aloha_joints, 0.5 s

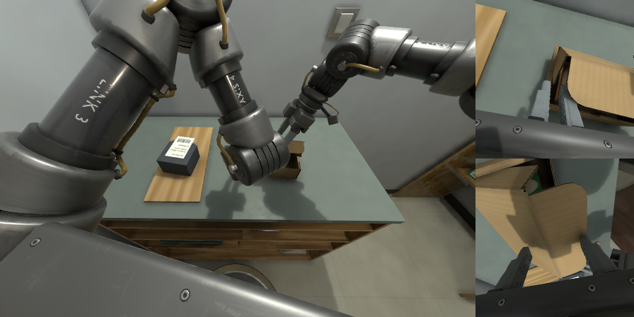R joints 109 13 -103 81 -65 37 72, 545 -24 172, -18 37 -91, -98 -12 15, 72. L joints 125 -13 -127 132 -76 -28 64, 498 86 130, 74 9 -66, 16 -99 4, 14. Torso joints 719. Base. Head 14 49. Camera 124 18 531, 63 16 -76, 25 -97 0
[2.178, -0.230, -2.216, 2.312, -1.332, -0.483, 1.123, 0.13, 1.906, 0.221, -1.799, 1.415, -1.127, 0.648, 1.248, 0.66, 0.719, 0.000, 0.000, 0.000, 0.248, 0.859]

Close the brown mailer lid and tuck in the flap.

[2.212, 0.139, -2.196, 2.198, -1.122, -0.323, 0.531, 0.13, 1.903, 0.225, -1.799, 1.422, -1.124, 0.639, 1.248, 0.66, 0.719, 0.000, 0.000, 0.000, 0.246, 0.859]
